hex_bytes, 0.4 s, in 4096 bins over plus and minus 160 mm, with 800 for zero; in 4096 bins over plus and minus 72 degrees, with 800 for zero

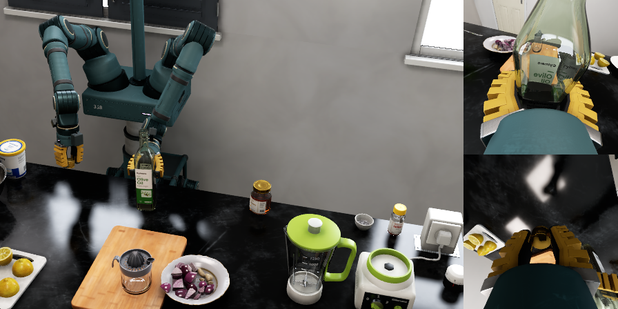R -464 1088 1573, -1 98 -17, 65 14 75, 26. L -220 1101 1542, -4 25 -97, -100 0 5, 59. Camera 1245, 3 55 83, 100 -5 0

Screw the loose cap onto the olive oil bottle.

6898F34BF8E17A6505F3573EA5751E8008008006FE
